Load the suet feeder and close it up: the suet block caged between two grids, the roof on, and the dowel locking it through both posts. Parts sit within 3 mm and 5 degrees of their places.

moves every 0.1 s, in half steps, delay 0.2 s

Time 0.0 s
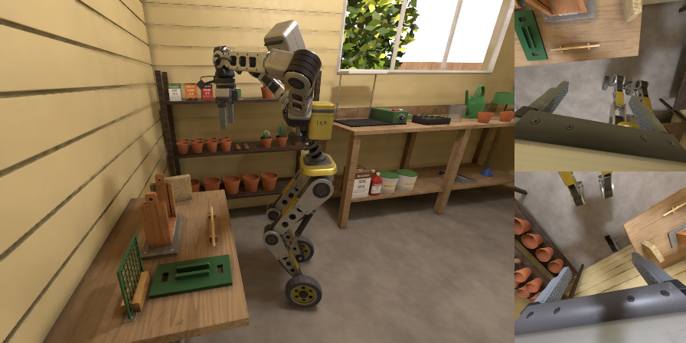C522 R461527553500600500490500401110e500484613 L474540467500600500510500599110e533495427

hold
B500500502
B500500507
B500500514
B500500521
B500500527
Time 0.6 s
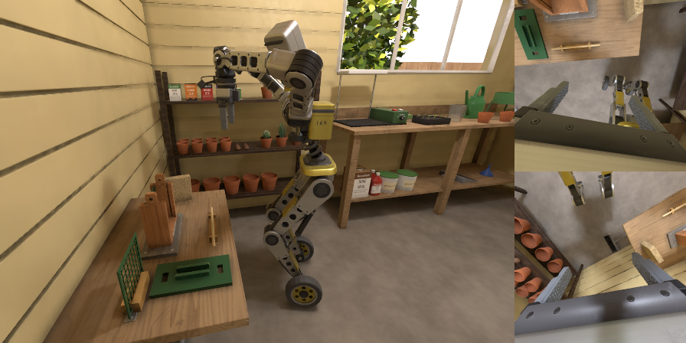C522 R460527552500600500491500400110e499485612 L475540466500600500509500600110e534495426

L501500498 B500500534
R501500498 B500500540
B500500546
B500500552
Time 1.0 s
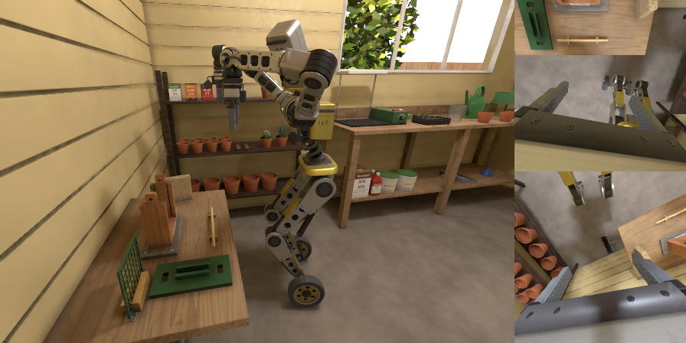C522 R460527543500600500500500400110e494485607 L483540459500600500500500600110e544495425

B500500558
B500500562
B500500566
L502500501 B500500571
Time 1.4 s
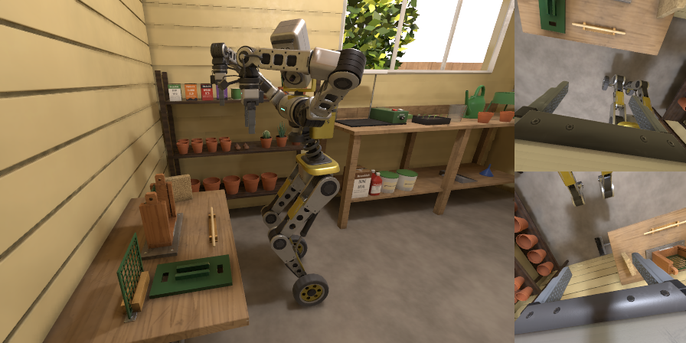C522 R462527526500600500517500401110e485484596 L498540447500600500483500599110e562495423

R501500498 B500500575
B500500577
L501500498 B500500579
B500500581
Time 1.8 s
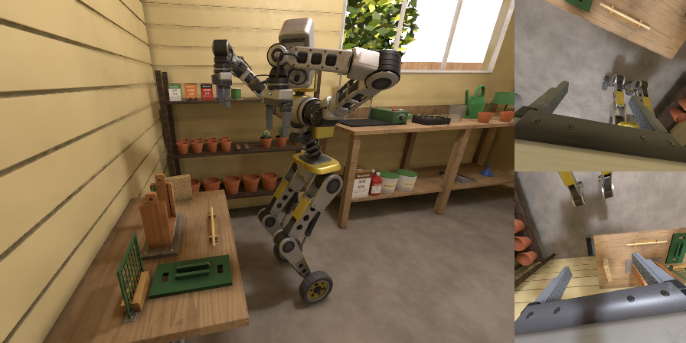C522 R468527505500600500538500407110e475484578 L521540435500600500462500593110e588495426

B500500583
B500500584
B500500584
B500500583
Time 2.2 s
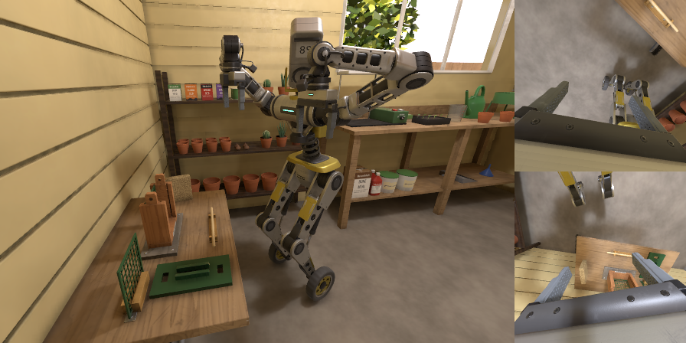C522 R480527483500600500559500420110e469485556 L549540429500600500440500580110e616495437

B500500583
B500500581
B501500579
B501500576
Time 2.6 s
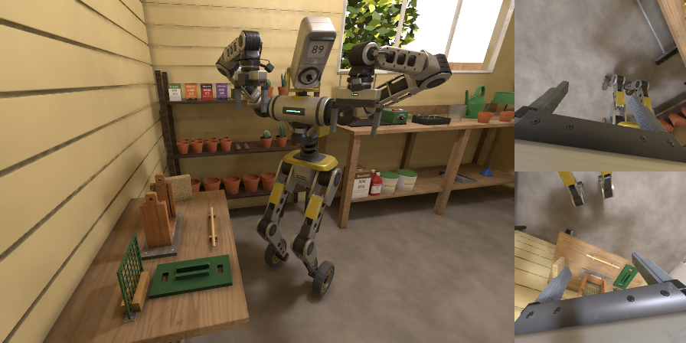C522 R498527464500600500578500437110e469484532 L578540429500600500422500563110e642495454

B500500573
B499500569
B500500565
B500500561
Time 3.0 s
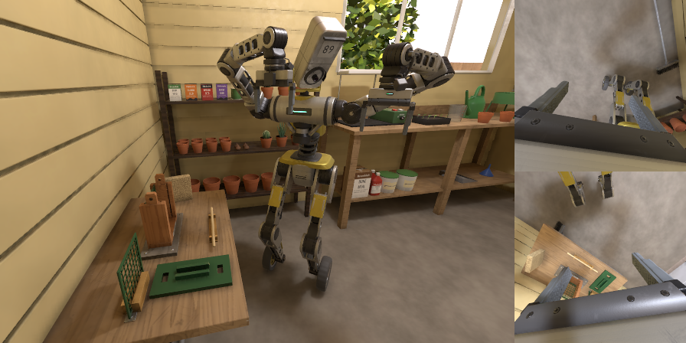C522 R518527452500600500590500457110e474484511 L604540436500600500410500543110e660495475

R498500499 L498500499 B500500556
B500500550
B500500544
R498500499 L498500499 B500500538
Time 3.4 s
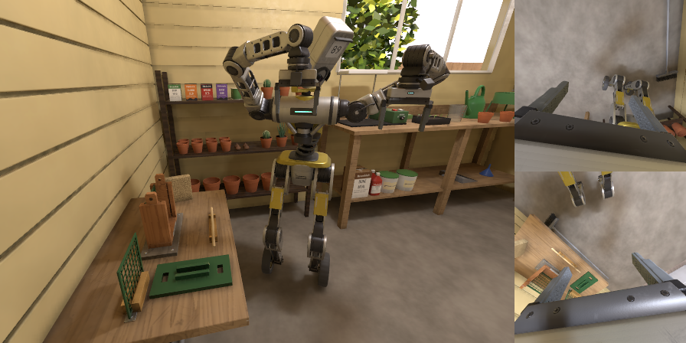C522 R535527446500600500596500474110e482484496 L622540446500600500404500526110e671495495

B500500532
B500500526
B500500519
B500500512
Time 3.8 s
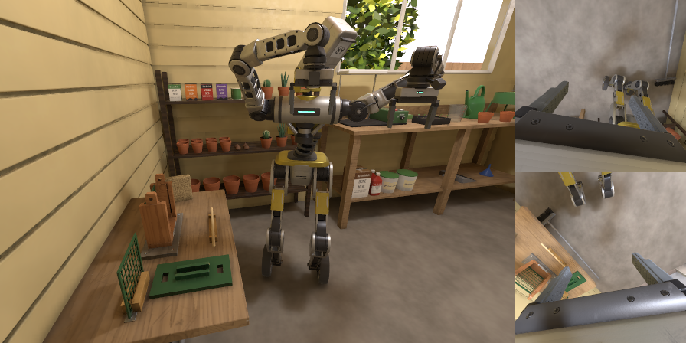C522 R546527444500600500599500484110e488484486 L633540453500600500401500515110e676495509

R497500501 L498500499
B503500496
B508500486
B515499476
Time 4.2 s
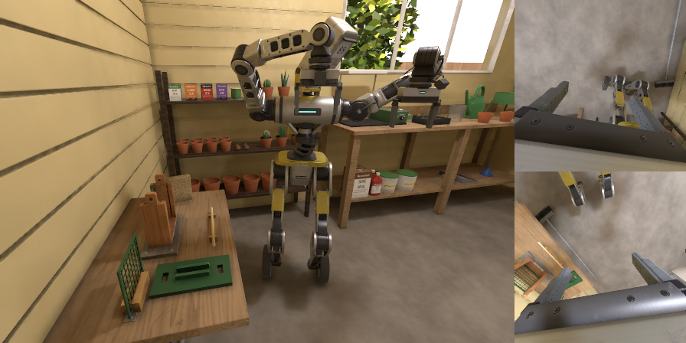C522 R549527443500600500599500487110e490485484 L635540455500600500401500513110e677495513

B522499466
R497502496 L497500496 B527499457
B532499449
B537498442
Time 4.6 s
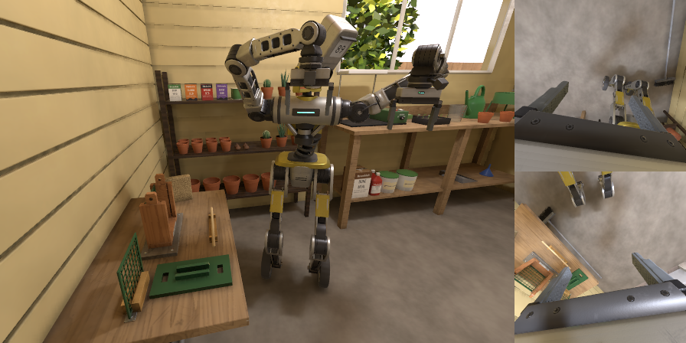C522 R539526438500600500598500479110e485484483 L626540442500600500402500521110e674495500

B541498435
R497500501 B544497429
L498500499 B547497425
B549496422
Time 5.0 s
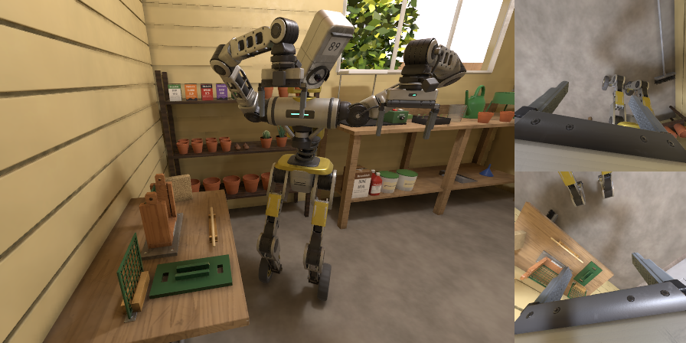C522 R516527427500600500592500462110e473485481 L603540415500600500408500538110e661495465

B549496421
B549496421
B548497422
B547497425
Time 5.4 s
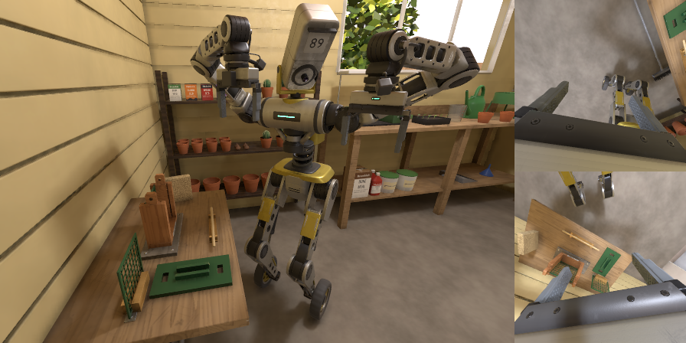C522 R485527420500600500581500441110e455485483 L566540388500600500419500559110e634494423

B545497429
R500500500 B542497434
B537498440
B532498447
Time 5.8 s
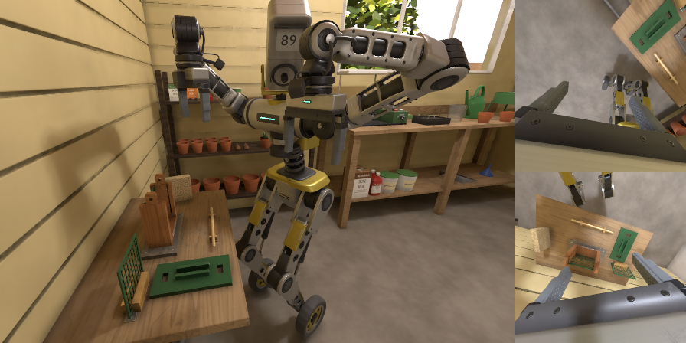C522 R454527421500600500565500424110e439485489 L526540371500600500435500576110e600494389

B527499456
B522499465
B516500474
L504500500 B510500484
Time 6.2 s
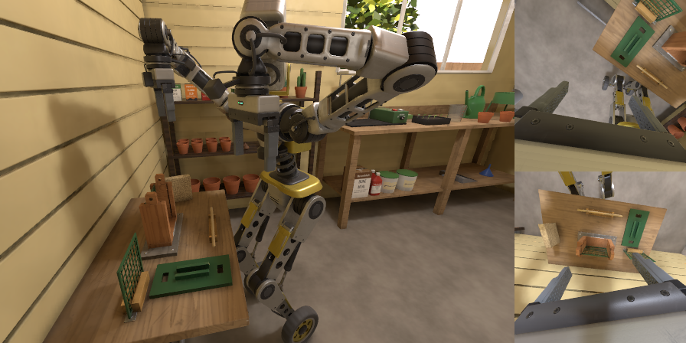C522 R434527425500600500553500415110e429485495 L497540365500600500447500585110e571494371

R503500499
hold
hold
hold
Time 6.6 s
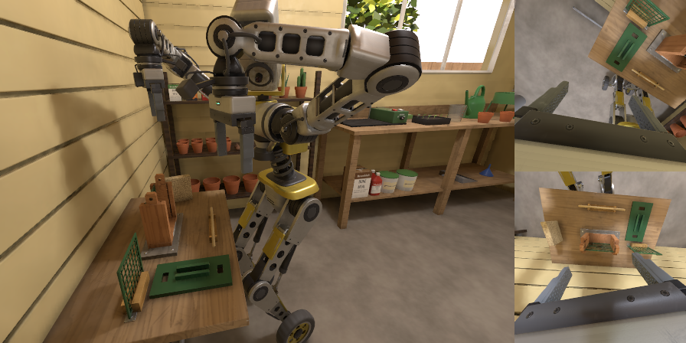C522 R429527426500600500550500413110e426485498 L490540364500600500450500587110e561495365

R500500500
hold
hold
hold
R496512512500500500460
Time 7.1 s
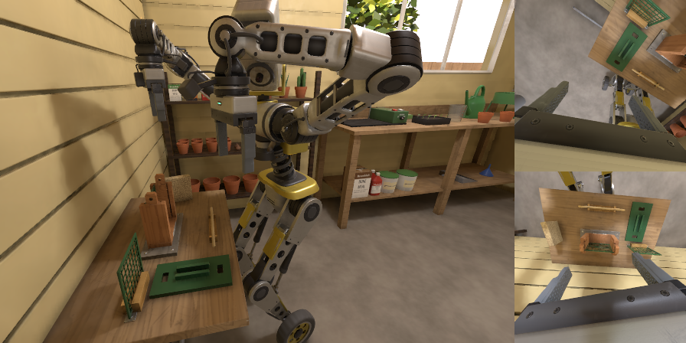C522 R429527426500600500550500413110e426485497 L490540364500600500450500587110e562495366

R493526528500502500460
R486542546500504500460
R482554558500504500475
R482562567
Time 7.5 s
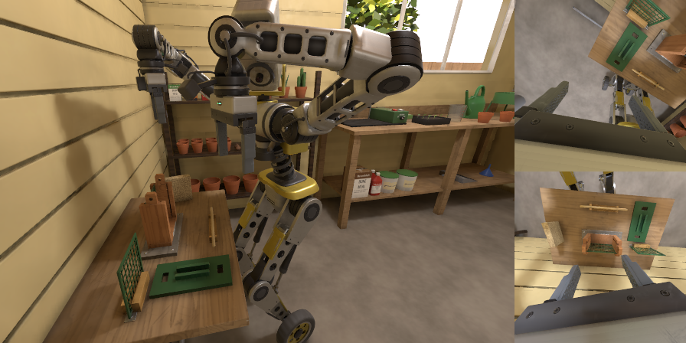C522 R428530430500600500549500413066e424485500 L490540364500600500450500587110e562495366

R480566571500504500500e475522572
R480568571e479524572
R480568571501504498500e480528571
R479568572501504498500
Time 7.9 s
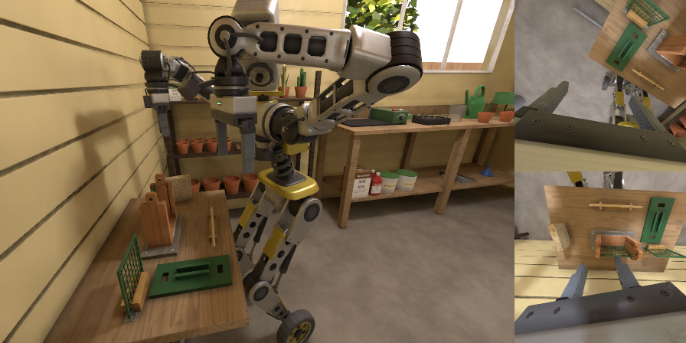C522 R424544445500600500546500411050e418490515 L490540364500600500450500587110e562495366

R479568572500504500500
R479568572502504501500
R480568571502504501500
R482566572500504500500e504538569
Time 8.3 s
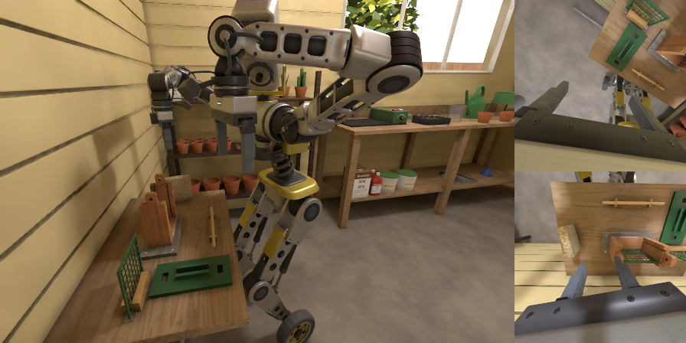C522 R420558459500600499544499410050e414497531 L490540364500600500450500587110e562495366

R481566573500504500500
R479566572500504500500
R481568569500504500500
R484568559502504501500
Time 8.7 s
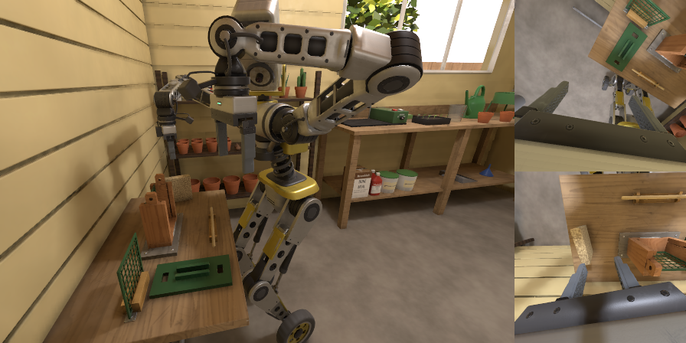C522 R415574477500600500541500409050e414506546 L490540364500600500450500587110e562495366

R487564547
R492550525e504534524
R496534509e497524505
R500518500
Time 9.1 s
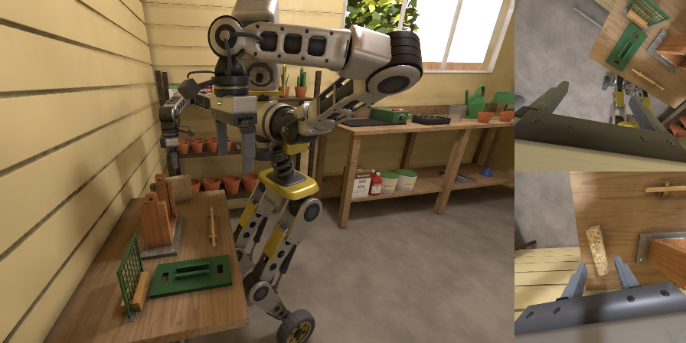C522 R412589489500600500539500408050e417517558 L490540364500600500450500587110e562495366

R501506498
R500502500
hold
hold
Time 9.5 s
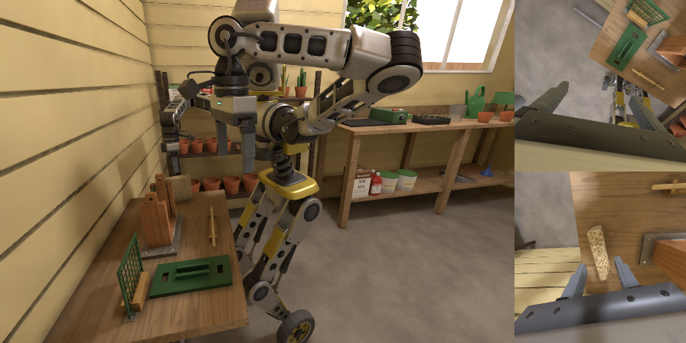C522 R412592489500600500539500408050e416520559 L490540364500600500450500587110e562495366

hold
R499516497500502500500
R499534497
R498544499
R498544499
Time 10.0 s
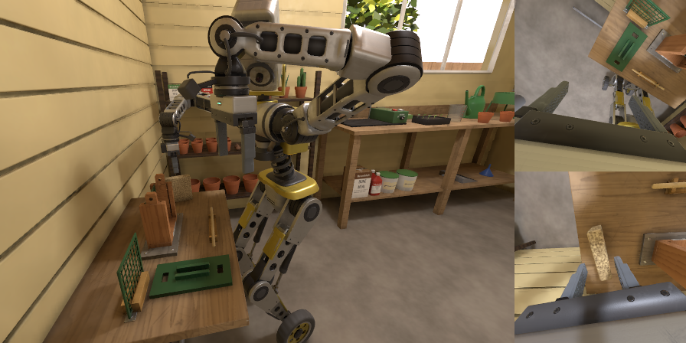C522 R412594489500600500539500408050e416521558 L490540364500600500450500587110e562495366

R500536500e494522495
R500524500e496522498
R500512500
hold
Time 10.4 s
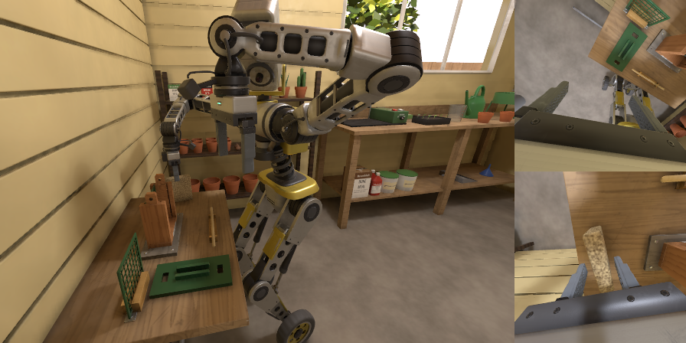C522 R412603488500600500538500408050e414524556 L490540364500600500450500587110e562495366

hold
R500500500500500500460
R500500500500500500460
R500500500500500500460
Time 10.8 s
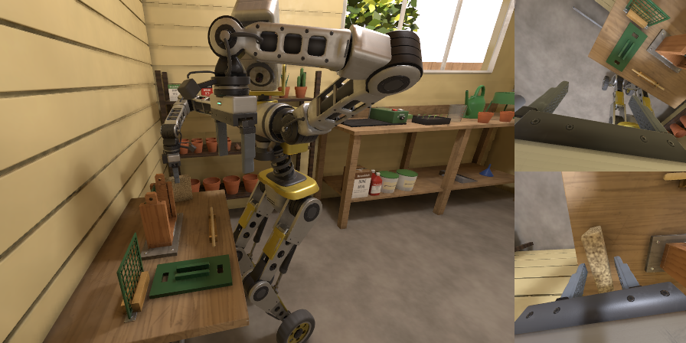C522 R412604488500600500538500408050e414526556 L490540364500600500450500587110e562495366

R500500500500500500490
R500500500500500500490
R500500500500500500490
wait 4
R504480496500504500500
R509462491500510500500
R517458479497520501500
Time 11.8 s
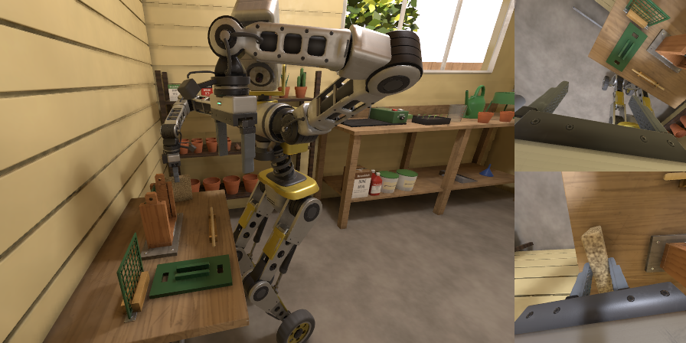C522 R412604488500600500538500408030e414526557 L490540364500600500450500587110e562495366

R527466469497530501500
R533478461497534501500
R534488459497536501500
R534492459497538501500
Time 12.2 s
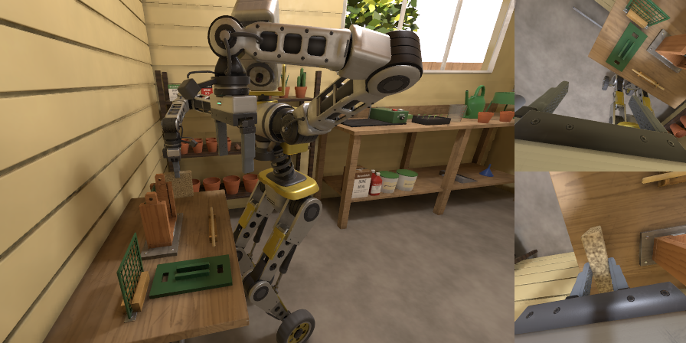C522 R415597484500600499524499403030e413523554 L490540364500600500450500587110e562495366

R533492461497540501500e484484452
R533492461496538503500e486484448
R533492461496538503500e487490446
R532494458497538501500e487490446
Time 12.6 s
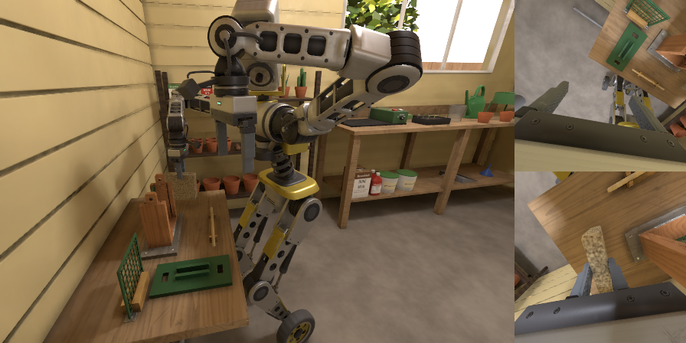C522 R423595475498600498496498400030e409520544 L490540364500600500450500587110e562495366

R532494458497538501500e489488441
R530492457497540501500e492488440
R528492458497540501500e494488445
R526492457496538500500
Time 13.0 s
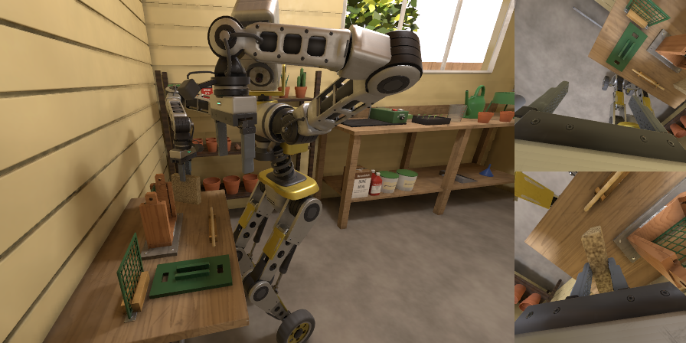C522 R430594466496600497468496405030e406518532 L490540364500600500450500587110e562495366

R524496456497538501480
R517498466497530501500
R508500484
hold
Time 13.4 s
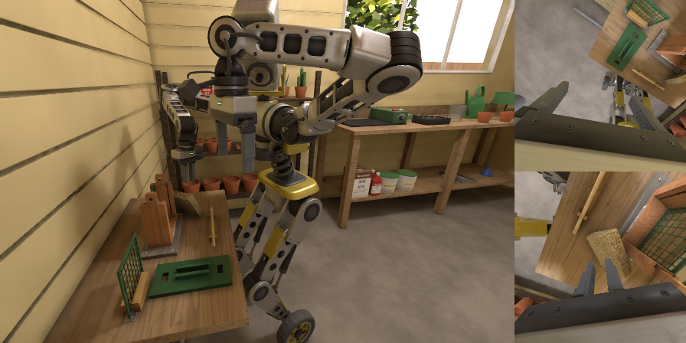C522 R436592457494600496442494419018e405516519 L490540364500600500450500587110e562495366

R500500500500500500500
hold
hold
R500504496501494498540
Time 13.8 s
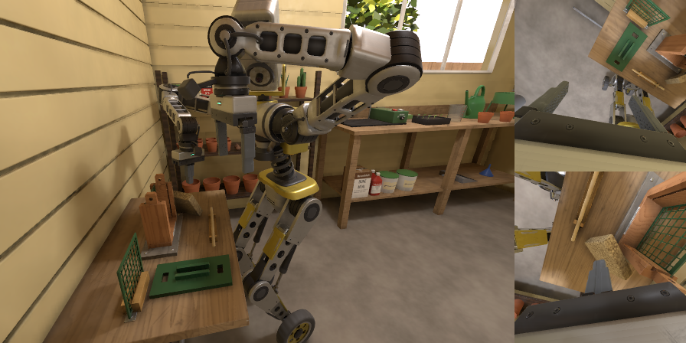C522 R437592455494600496437493423000e405516517 L490540364500600500450500587110e562495366

R499510488502486496540
R499516479504478496540
R499518475504472496518
R499522475504470496500
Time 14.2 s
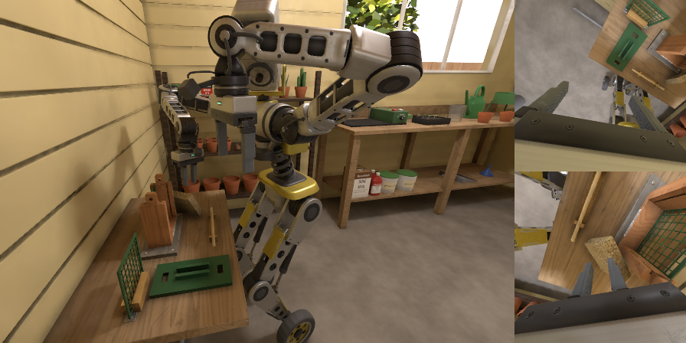C522 R437593453495600496441494420040e405517515 L490540364500600500450500587110e562495366

R497526479504474496500
R498534486504482497500
R499540493501490498500
R500540496
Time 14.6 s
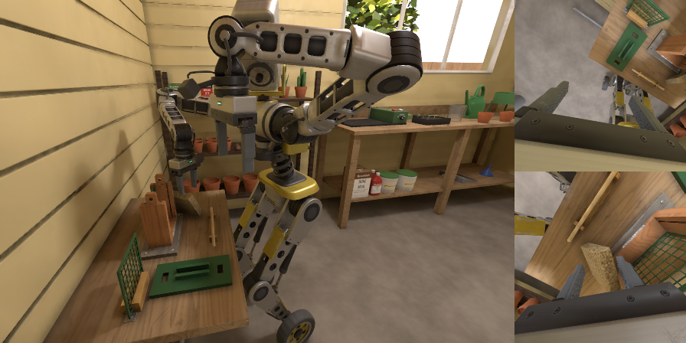C522 R436598448499600499459499409058e405520509 L490540364500600500450500587110e562495366

R500532500500500500496
R503516508
R507502517500500500492
R508494524
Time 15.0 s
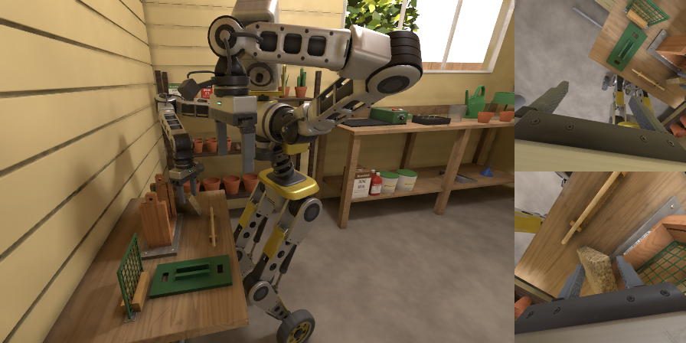C522 R436606447500600500463500407054e405526507 L490540364500600500450500587110e562495366

R508492529500500500495
R507492530
R506492532500500500497
R499494533e500488531
